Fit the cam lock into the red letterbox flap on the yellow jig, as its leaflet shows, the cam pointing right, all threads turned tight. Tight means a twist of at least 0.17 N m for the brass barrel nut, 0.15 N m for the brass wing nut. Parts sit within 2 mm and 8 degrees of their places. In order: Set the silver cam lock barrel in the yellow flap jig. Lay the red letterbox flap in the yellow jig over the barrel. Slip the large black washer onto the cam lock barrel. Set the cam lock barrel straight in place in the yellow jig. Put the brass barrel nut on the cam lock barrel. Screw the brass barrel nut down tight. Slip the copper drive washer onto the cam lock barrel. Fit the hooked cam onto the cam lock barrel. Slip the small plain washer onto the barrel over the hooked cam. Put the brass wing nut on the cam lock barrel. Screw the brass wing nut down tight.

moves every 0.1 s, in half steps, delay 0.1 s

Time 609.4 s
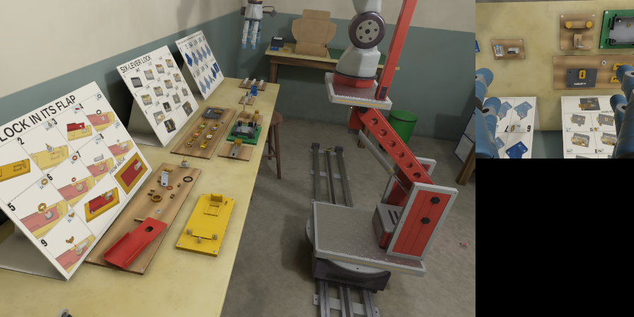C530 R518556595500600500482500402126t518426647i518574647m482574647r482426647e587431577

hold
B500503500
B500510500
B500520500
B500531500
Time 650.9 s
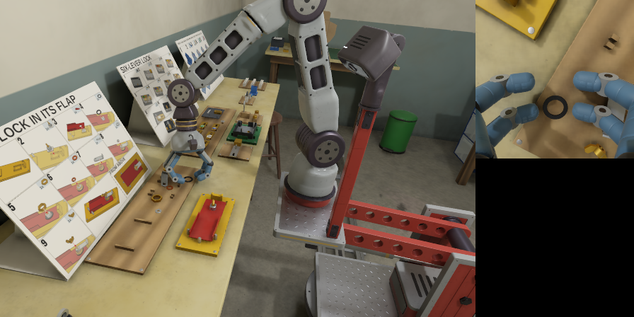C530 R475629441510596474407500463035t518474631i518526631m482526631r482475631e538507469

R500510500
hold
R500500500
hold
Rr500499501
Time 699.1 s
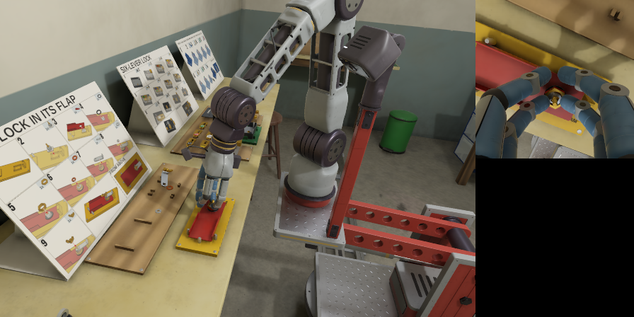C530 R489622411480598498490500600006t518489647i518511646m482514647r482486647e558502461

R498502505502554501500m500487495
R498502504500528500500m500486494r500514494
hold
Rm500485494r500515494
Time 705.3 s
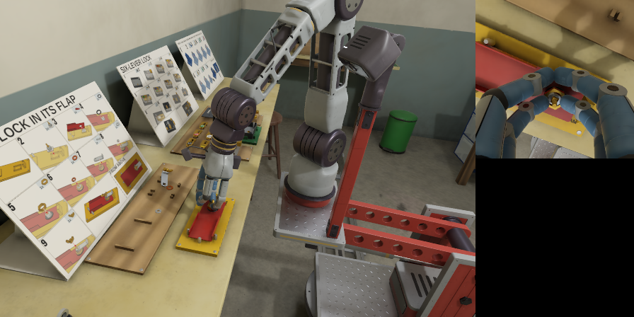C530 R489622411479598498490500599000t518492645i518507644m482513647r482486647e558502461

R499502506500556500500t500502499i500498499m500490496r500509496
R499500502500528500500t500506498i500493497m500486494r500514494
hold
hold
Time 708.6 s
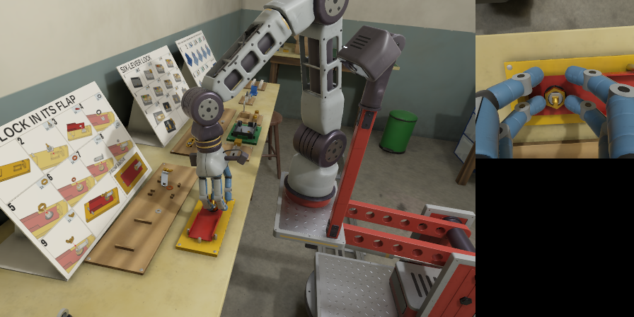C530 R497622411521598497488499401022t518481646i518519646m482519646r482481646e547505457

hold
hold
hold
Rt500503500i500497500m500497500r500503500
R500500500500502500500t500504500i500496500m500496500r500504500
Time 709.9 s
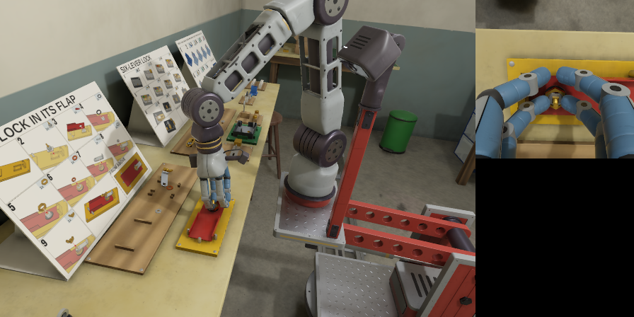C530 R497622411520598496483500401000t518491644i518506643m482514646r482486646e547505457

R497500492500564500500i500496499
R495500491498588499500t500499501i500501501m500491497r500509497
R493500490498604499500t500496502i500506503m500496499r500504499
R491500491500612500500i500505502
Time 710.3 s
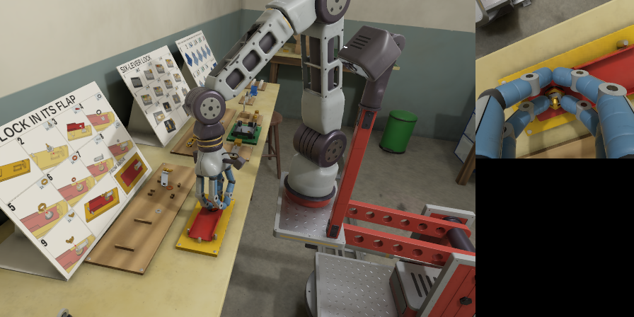C530 R496622409515598486433500425000t518490645i518506644m482514646r482486646e550504459

R488500492500616500500t500501500i500500499m500492497r500509497
R486500496500618500500t500505498i500493497m500487495r500513495
R486500498498614499500i500493497
R487500500498610499500
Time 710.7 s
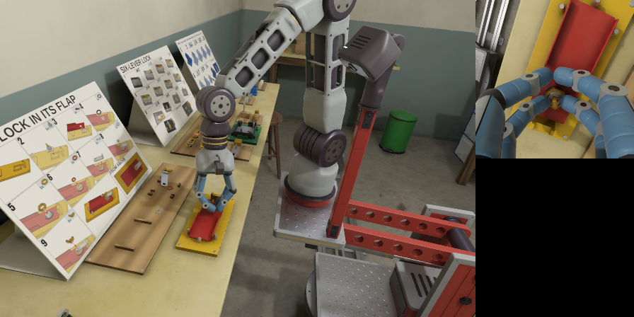C530 R493622408499598479400500506000t518492644i518505643m482513646r482485647e555503462

R488500501500604500500t500500499i500499500m500490496r500511496
R489500504500598500500t500496501i500506502m500497498r500505498
R491500505500596500500
R491500505500594500500t500500501i500501500m500493497r500508496
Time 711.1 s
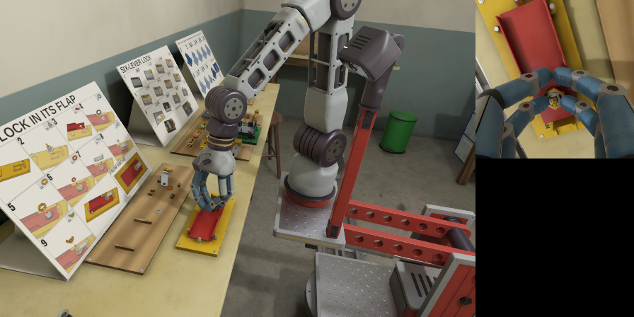C530 R491622409488598484421500562004t518489645i518508644m482513646r482485647e558502463

R492500507500594500500t500505498i500494497m500488495r500513494
R494500508500594500500i500493497
R498500510500594500500r500513495
R498500510500588500500t500499500i500500501m500491496r500510496
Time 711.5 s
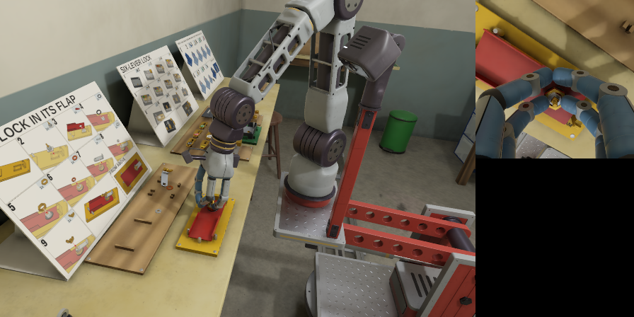C530 R489622411480598495475500597000t518492644i518505643m482514646r482486646e558502462

R498500508500576500500t500496502i500505503m500496499r500504499
R499500506500556500500i500505502
R501500503500528500500t500500501i500501500m500492497r500508497
Rt500505498i500494497m500487495r500513495
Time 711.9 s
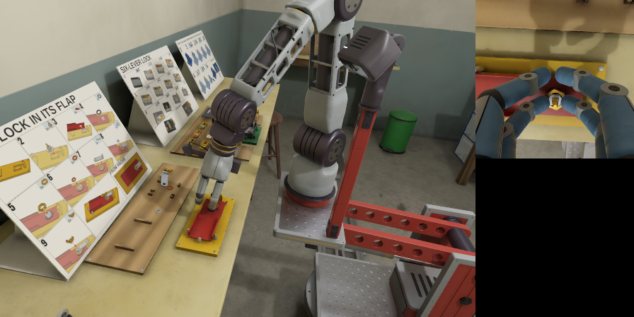C530 R489622412479598503515500599003t518489645i518509644m482514646r482486646e557503460

hold
Rt500503498
hold
Rt500499500i500501500m500491496r500509496
R500500500t500494502i500508503m500498499r500502499
Rt500490503i500513504m500504500r500496500
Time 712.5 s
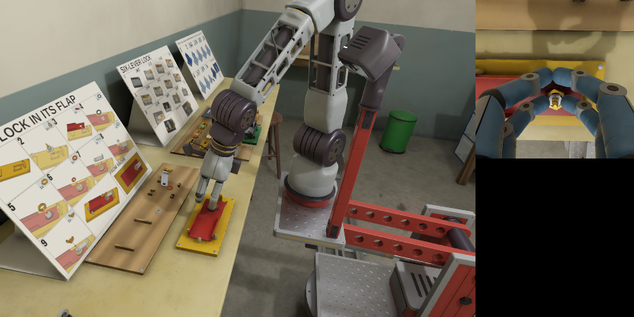C530 R489622412480598503515500599001t518490644i518507644m482514646r482486646e557503460

Rt500491502i500512503m500505500r500495500
R500498500r500494500
R500498500500498500500r500497500
R499498497500478500500
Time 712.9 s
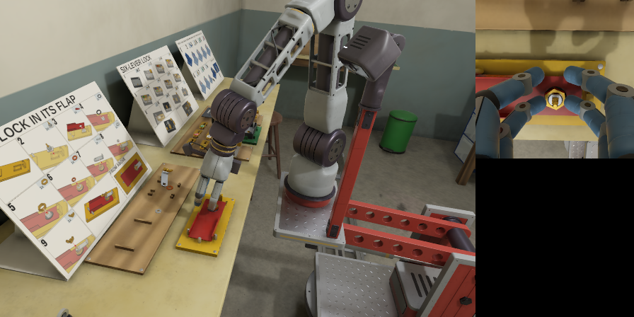C530 R489622412480598503513500599021t518481646i518519647m482519646r482481646e557503460

R501500494500452500500
R500498491500428500500
R502498490499414502500
R502498490499408502500
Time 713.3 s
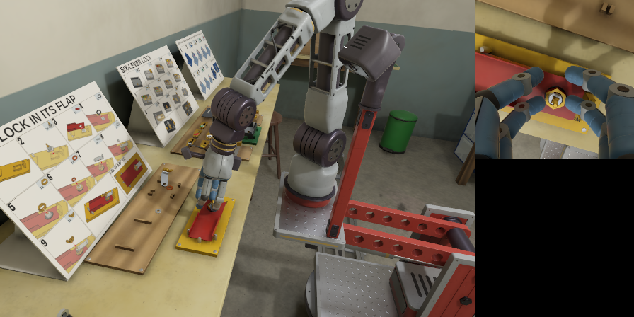C530 R489622410480598494470500595021t518481646i518519647m482519646r482481646e559502462

R504500491500406500500
R506502492500406500500
R508500493500404500500
R511500496500404500500
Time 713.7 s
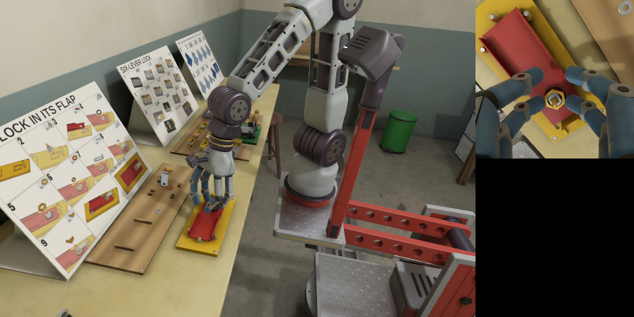C530 R491622408490598482414500550021t518481646i518519647m482519646r482481646e558502463

R511500496500402500500
R512502497500396500500
R512502499500396500500
R511502501500410500500
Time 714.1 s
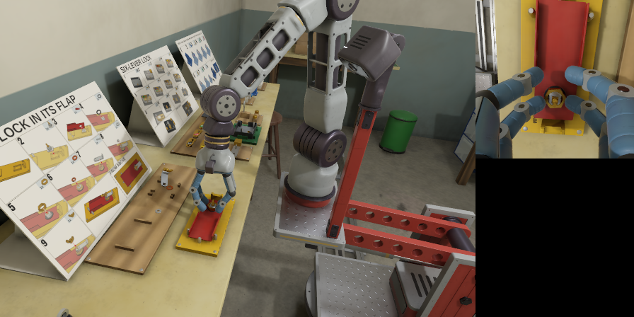C530 R494622408502598480400500491021t518481646i518519647m482519646r482481646e555503462

R508502502500432500500
R504502502500462500500
hold
hold
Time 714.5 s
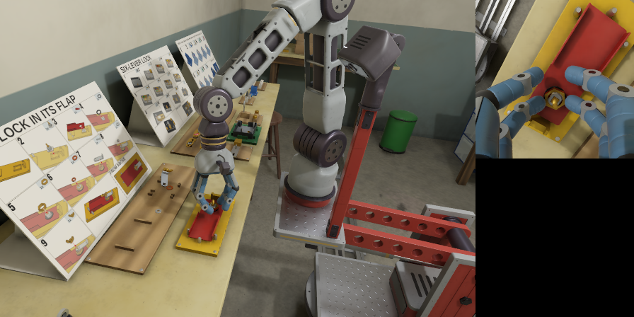C530 R495622408508598481408500460021t518481646i518519647m482519646r482481646e552504461

Rr500499500
R498500499500502500500t500503500i500496500m500497500r500503500
R497500501500504500500t500504500i500495500m500495500r500504500
Rt500504500i500495500
Rt500504500i500495500m500495500r500504500
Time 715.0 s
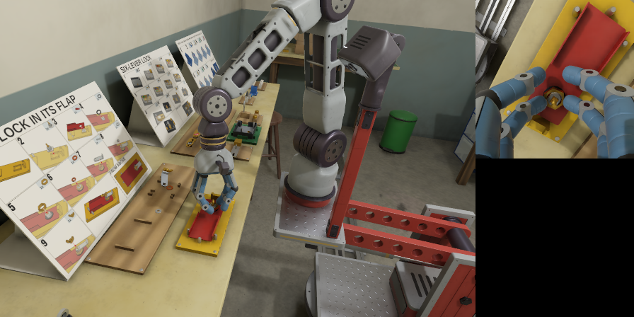C530 R495622408508598481408500462014t518485646i518515647m482516646r482484646e552504461

Rt500504500i500496500m500495500r500504500
Rr500504500
Ri500497499m500497499r500503499
R500500500500502500500t500504498i500493496m500492496r500508496
R498500499500514500500t500506497i500489495m500488495r500512495
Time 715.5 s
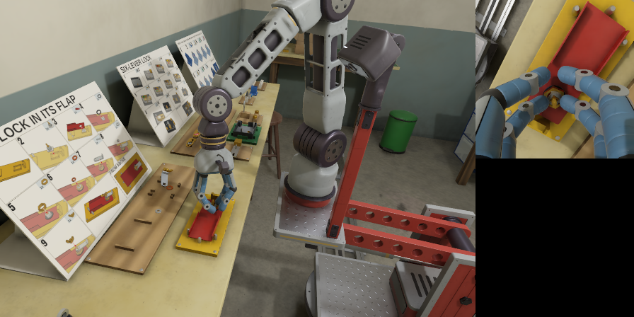C530 R495622408508598481408500462005t518489646i518510646m482513647r482485647e552504461

R496500498500532500500i500491496m500488495
R495500498500556500500m500487495r500513495
R492500498500576500500t500497501i500503502m500496498r500505498
R489500499500590500500
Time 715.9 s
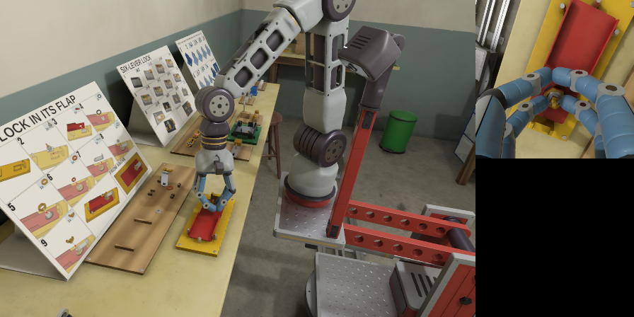C530 R494622408503598480401500489000t518492645i518505643m482513647r482485647e554503462

R488500501500598500500i500503501
R489500504499598502500t500502499i500497499m500492497r500509497
R491500505499596502500t500506497i500493496m500487494r500513494
R493500506498594499500m500488495r500514495
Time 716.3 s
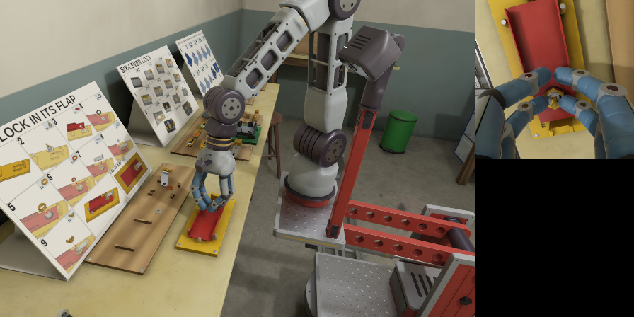C530 R491623409487598484420500559000t518491644i518505644m482513646r482485647e558502463

R494500508498596499500
R494500508500596500500t500497502i500504502m500496499r500505499
R496500509500594500500t500497501
R498500508500584500500r500504498
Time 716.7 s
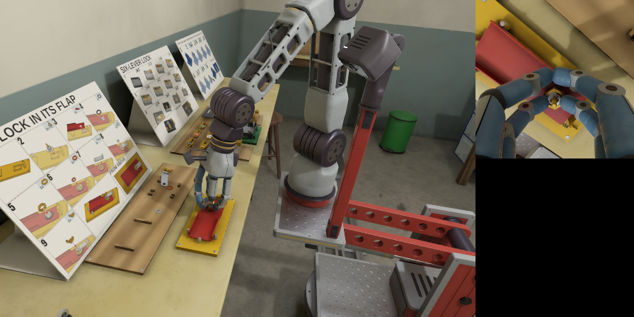C530 R489622411480598494473500596001t518490645i518507645m482514647r482485647e558502462

R500500509500570500500t500502499i500497498m500491496r500509496
R500500504500548500500t500506498i500492496m500487494r500513494
hold
R500500500500506500500
